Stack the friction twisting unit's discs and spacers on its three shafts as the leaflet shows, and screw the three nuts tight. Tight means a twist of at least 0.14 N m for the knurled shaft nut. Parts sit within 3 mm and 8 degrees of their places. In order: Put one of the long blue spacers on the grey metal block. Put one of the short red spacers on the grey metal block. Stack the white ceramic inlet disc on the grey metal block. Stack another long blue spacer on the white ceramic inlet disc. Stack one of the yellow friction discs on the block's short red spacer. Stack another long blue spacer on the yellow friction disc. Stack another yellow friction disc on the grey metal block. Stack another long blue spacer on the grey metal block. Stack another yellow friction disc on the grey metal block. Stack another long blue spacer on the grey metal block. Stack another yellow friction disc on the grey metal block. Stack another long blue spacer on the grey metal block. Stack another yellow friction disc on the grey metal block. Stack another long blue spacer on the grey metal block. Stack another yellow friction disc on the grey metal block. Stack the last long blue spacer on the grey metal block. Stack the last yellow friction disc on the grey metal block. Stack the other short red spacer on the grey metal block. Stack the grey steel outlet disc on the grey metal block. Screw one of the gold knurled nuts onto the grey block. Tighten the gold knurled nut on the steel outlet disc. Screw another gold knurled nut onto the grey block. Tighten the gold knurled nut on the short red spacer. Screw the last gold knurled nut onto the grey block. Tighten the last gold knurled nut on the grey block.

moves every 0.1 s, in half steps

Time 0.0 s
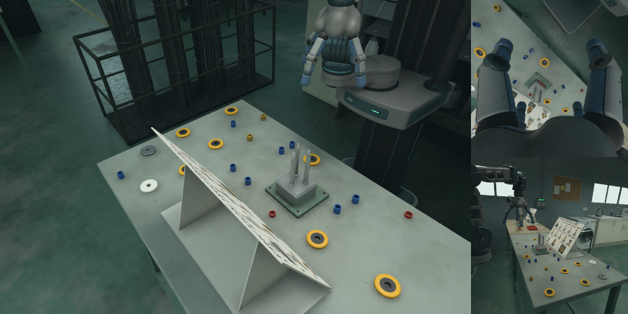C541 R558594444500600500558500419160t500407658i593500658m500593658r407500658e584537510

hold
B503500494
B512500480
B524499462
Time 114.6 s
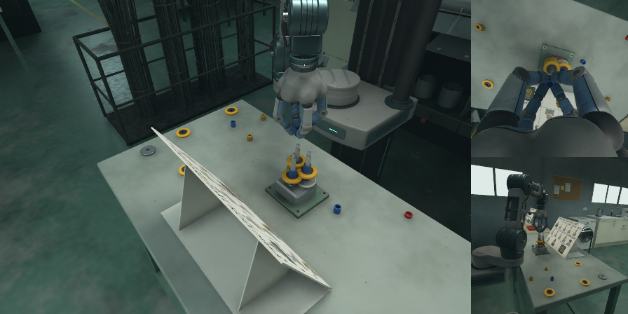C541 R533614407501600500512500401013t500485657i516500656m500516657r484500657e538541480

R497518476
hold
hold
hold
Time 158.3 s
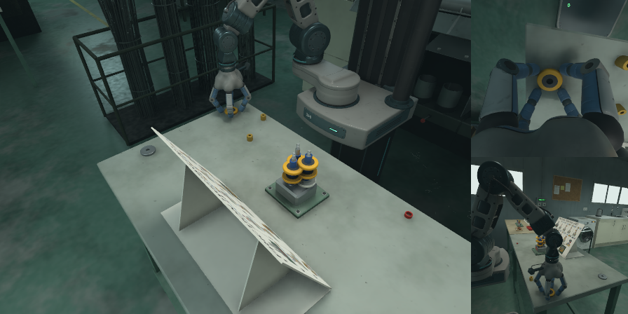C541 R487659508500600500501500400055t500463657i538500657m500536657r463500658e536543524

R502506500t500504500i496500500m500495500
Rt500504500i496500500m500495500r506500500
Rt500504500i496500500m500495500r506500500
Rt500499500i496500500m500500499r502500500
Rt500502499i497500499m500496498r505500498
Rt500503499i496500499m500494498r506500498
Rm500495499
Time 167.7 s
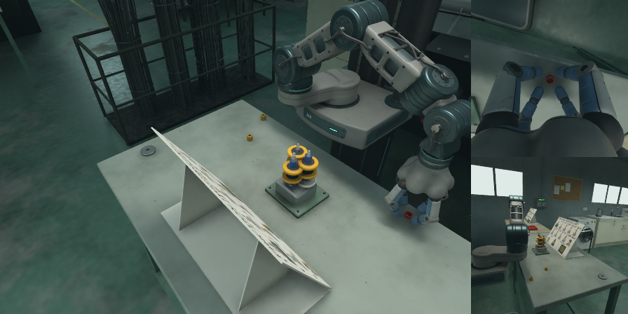C541 R599657377500600500512500401039t500470657i530500657m500529657r470500657e567564436

R500514498t500512500i489500500m500489500r512500500
R500508498500500500500t500510500i489500500m500490500r511500500
Rt500502499i496500499m500496499r504500499
Rt500503499i494500498m500494498r506500498
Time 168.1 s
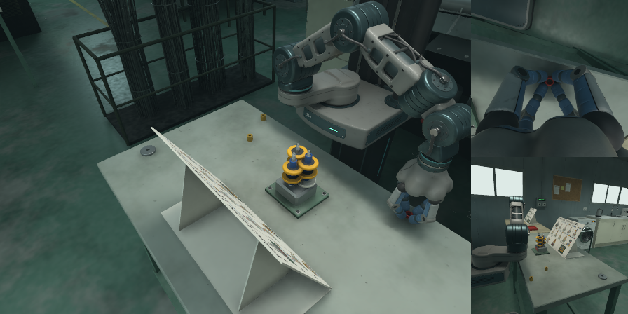C541 R599659377500600500513500401017t500481657i519500657m500518657r481500657e567565435

Rt500503499i495500498m500494498r505500498
hold
Rm500496499
R500502500
hold
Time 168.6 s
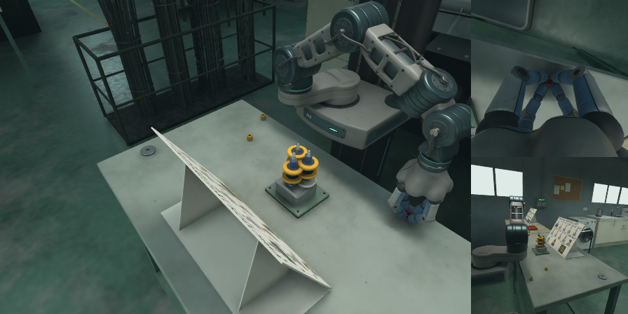C541 R599659377500600500513500401014t500483657i517500656m500516657r483500656e567565435

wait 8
R500498500
R500494500
R500488500t500503499m500496498
R498482502
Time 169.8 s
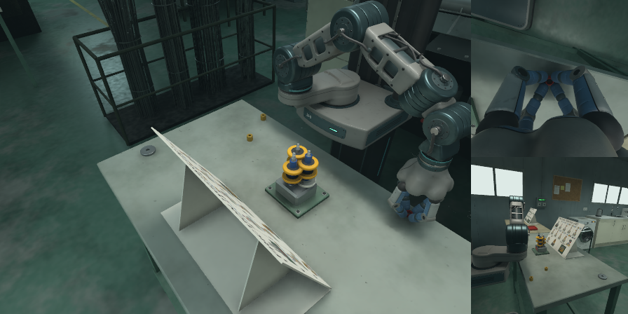C541 R599658377500600500513500401014t500483657i517500656m500516657r483500656e567564435

R493468505
R485452512
R471440525
R458436535
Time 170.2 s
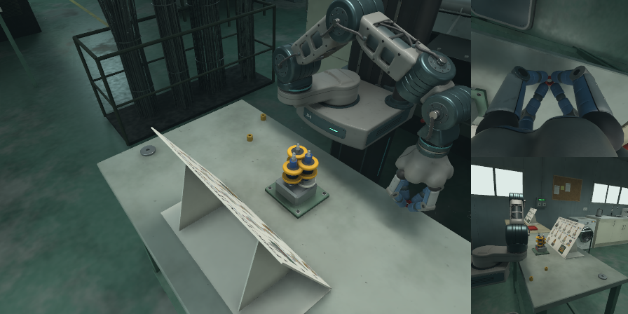C541 R596649380500600500513500401014t500483657i517500656m500516657r483500656e564559440

R444438541
R440442539
R436446539
R434450540
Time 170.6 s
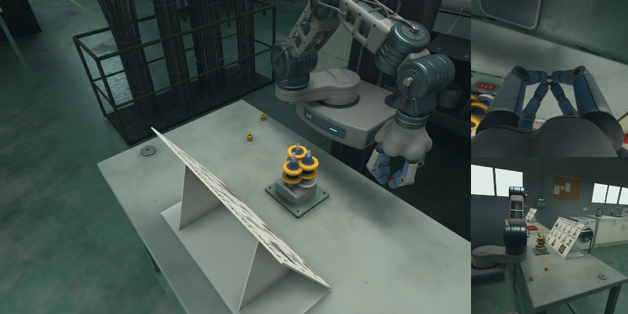C541 R584636388500600499513499401014t500483657i517500656m500516657r483500656e556551452

R430452538
R427454534
R425456533
R425458531
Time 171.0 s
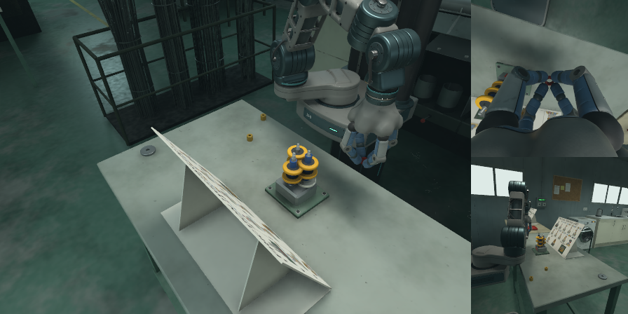C541 R569626396500600499513499401014t500483657i517500656m500516657r483500656e548546463

R423460529
R421462527e474492541
R418464525e478498537
R418466521
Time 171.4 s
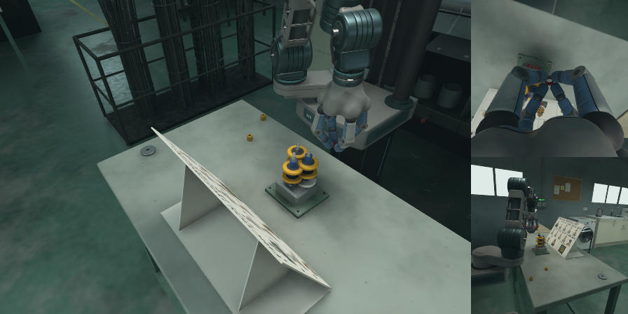C541 R552618401501600500513500401014t500483657i517500656m500516657r483500656e542544473

R415474518
R415484514
R429502510
R450516506
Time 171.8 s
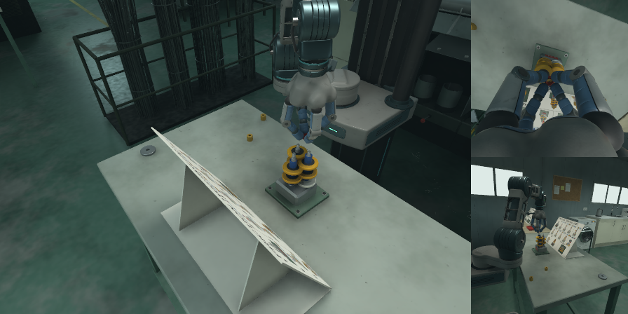C541 R537615404501600500513500401014t500483657i517500656m500516657r483500656e538543477

R474518501
hold
hold
hold
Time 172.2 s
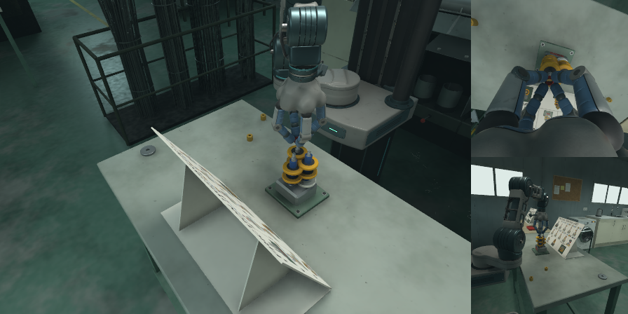C541 R532617405500600500512500401014t500483657i517500656m500516657r483500656e537543476

hold
hold
R502508500
R504516500
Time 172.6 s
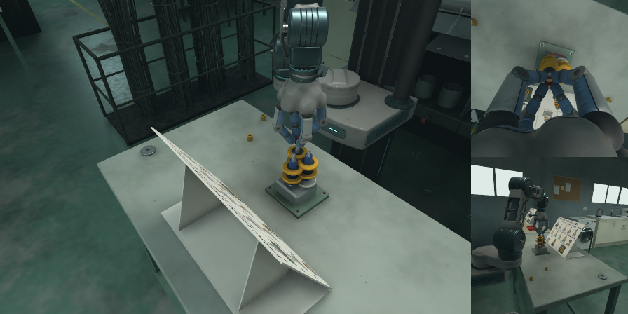C541 R532618405500600500513500401014t500483657i517500656m500516657r483500656e537543476

R502522500
R500522500
R500520500
R500520500
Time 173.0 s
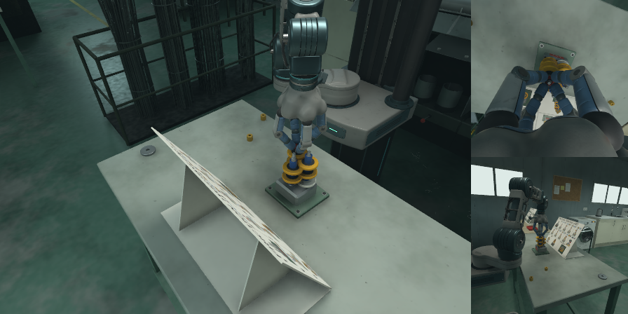C541 R533623405500600500513500401014t500483657i517500656m500516657r483500656e537544475

R500514500
hold
Rt500503498i498500499r502500499
R500500500
